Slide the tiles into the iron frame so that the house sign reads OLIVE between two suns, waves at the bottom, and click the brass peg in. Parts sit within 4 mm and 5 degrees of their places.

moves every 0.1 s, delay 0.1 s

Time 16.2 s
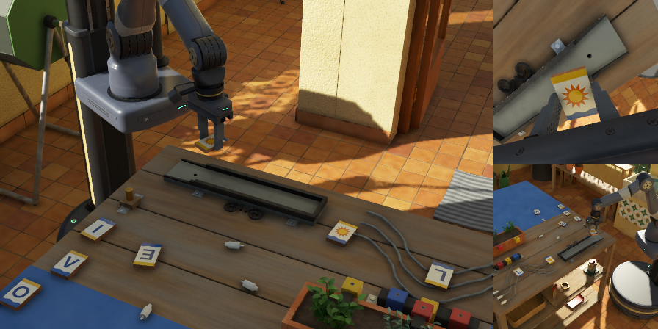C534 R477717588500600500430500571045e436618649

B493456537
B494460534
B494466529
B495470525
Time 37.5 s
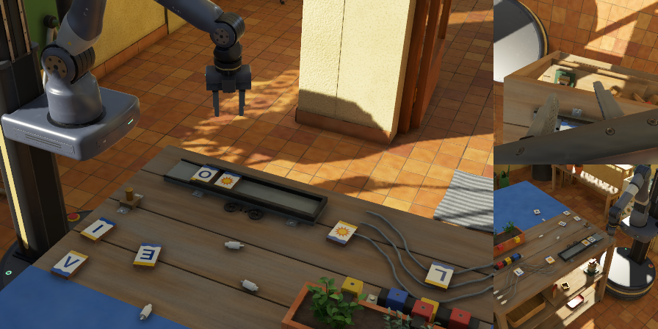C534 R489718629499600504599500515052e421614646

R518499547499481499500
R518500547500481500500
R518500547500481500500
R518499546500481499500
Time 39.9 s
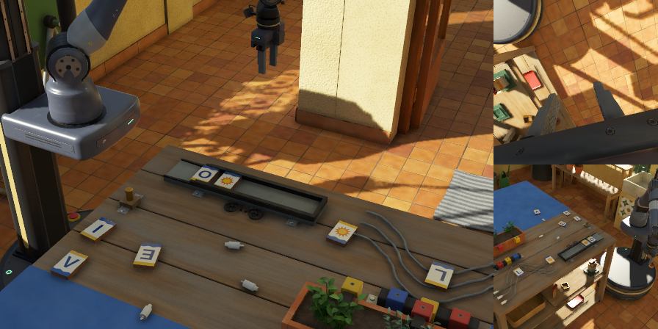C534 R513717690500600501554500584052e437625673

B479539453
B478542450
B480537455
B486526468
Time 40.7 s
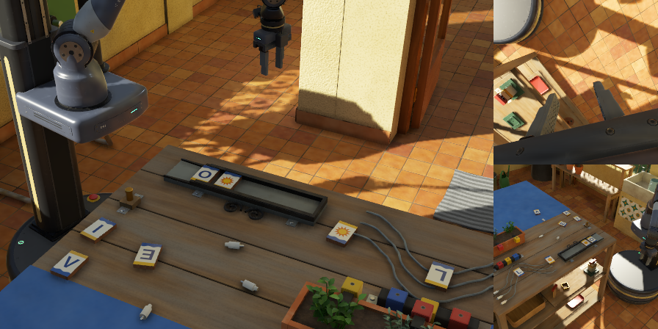C534 R516717687500600501568500573052e438625684

R500500501 B506518481
B508524475
B510529470
B512534465
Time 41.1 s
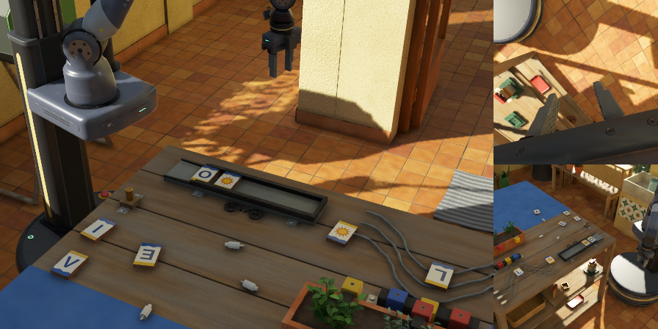C534 R523717683500600500573500569052e444625684

B514538461
B516543456
B518547450
B519551446
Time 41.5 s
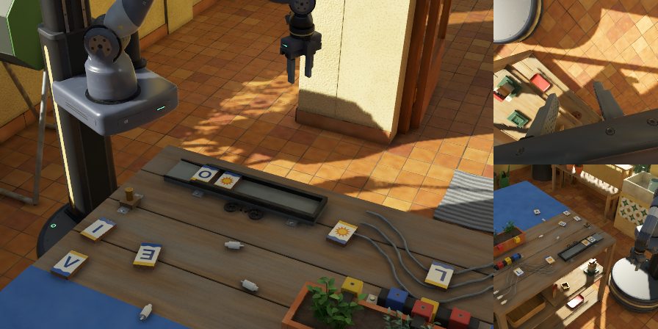C534 R537717673500600500581500559052e458625684

B520554443
B522557440
B524560435
B525563433
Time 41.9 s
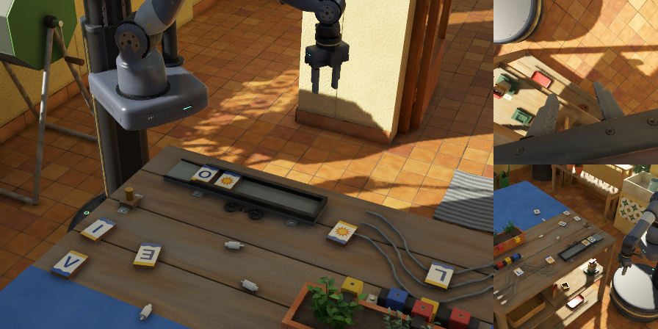C534 R556717653500600500591500541052e483625679

B526565431
B526566430
B527567428
B527568428
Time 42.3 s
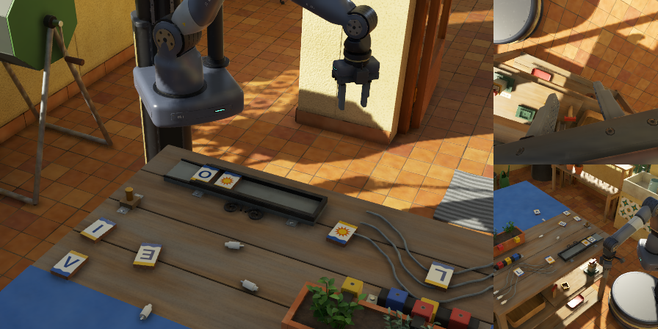C534 R571717629500600500598500521052e505625670

B527568428
B526567429
B527567428
B527567429
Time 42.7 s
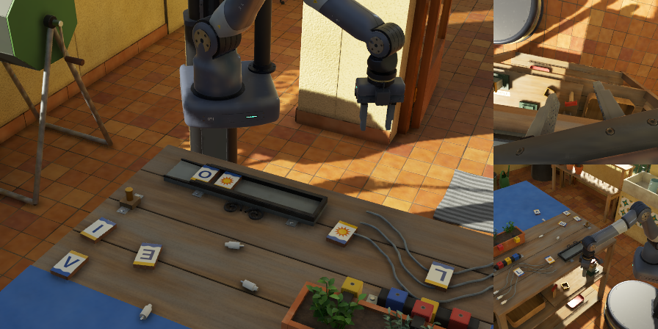C534 R580717604500600500600500502052e521625659

B526566430
B524562434
B524561434
B523558438
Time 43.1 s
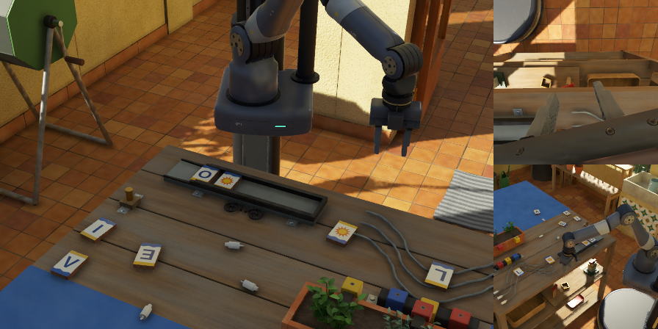C534 R584717576500600500598500481052e538625642

B521555442
B519551446
B518548449
B516544453
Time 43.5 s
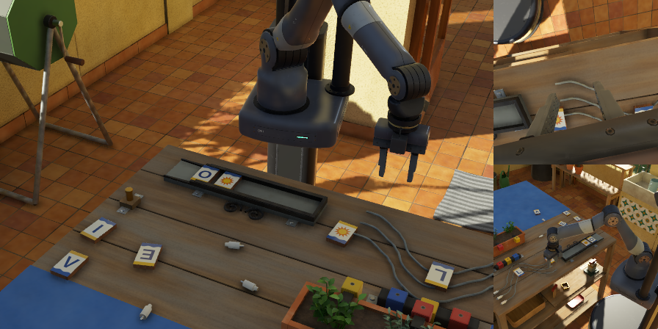C534 R582717550500600500593500462052e551625621

B515540458
B513536463
B511531469
B509526473
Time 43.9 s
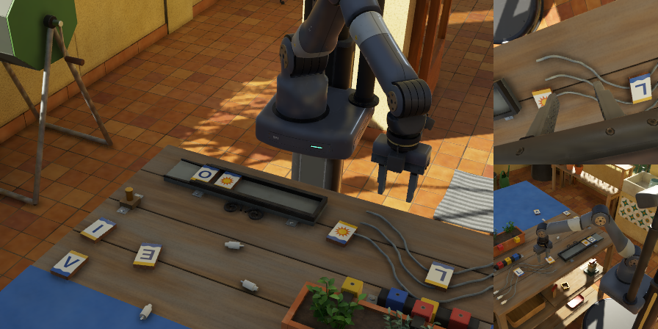C534 R579718536500600500588500453052e555625612

B507520478
B505515484
B503509490
hold
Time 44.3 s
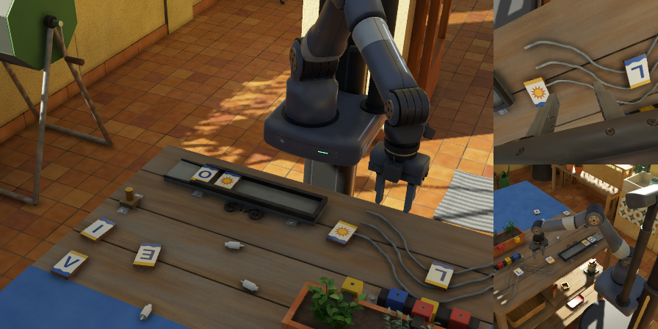C534 R577718528500600500585500447052e558625604

hold
hold
hold
hold
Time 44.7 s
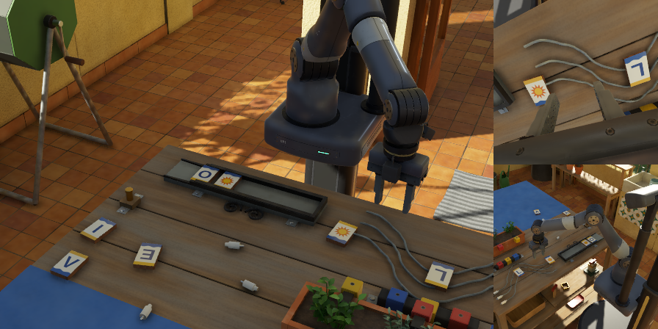C534 R577717528500600500585500447052e558625604

hold
R501500499500500500514
R503501497
R509503490500499500500
R516505483499498500500
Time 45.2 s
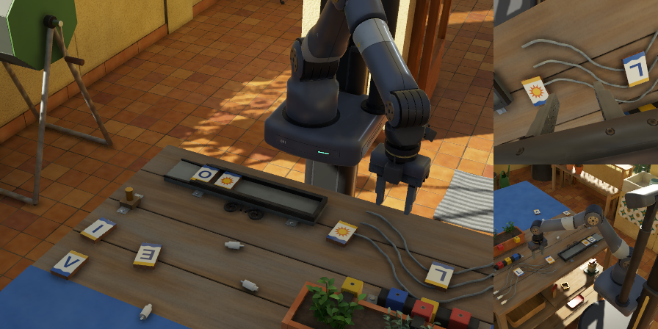C534 R577718527500600500585500447052e558626603

R523508476499497500500
R527510471500496500500
R529511468500496500500
R529511469499496500500
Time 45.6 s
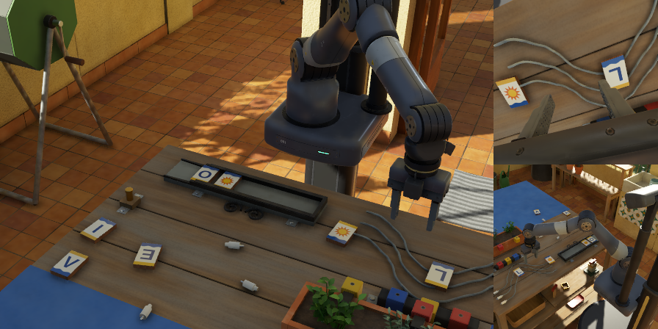C534 R589722515500600500588500452066e566641591

R525514474499497500500
R518517480500498500500
R512519488500498499500
R506518494
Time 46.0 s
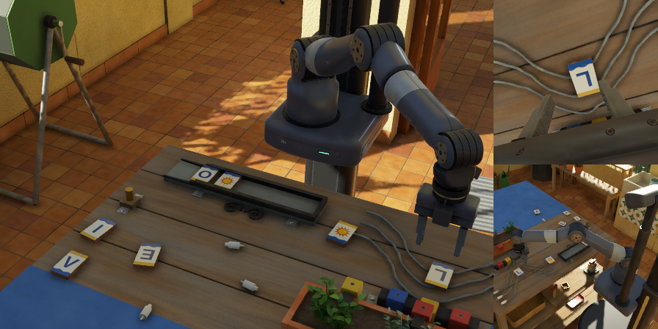C534 R598728506499600501589501455066e571654584

R501511499
R500506500499500500500
hold
hold
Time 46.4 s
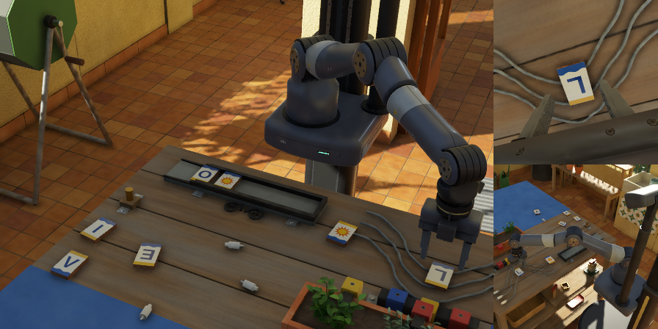C534 R600734504500600500590500456066e572659582

hold
R499501501
R499504501
R499511501
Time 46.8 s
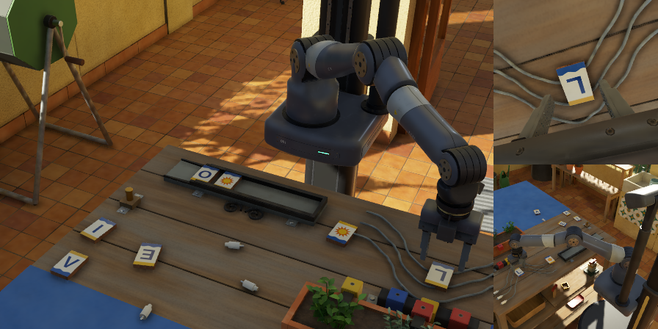C534 R600735504500600500590500456066e572659582

R500516501
R500518501
R500516501
R499510501
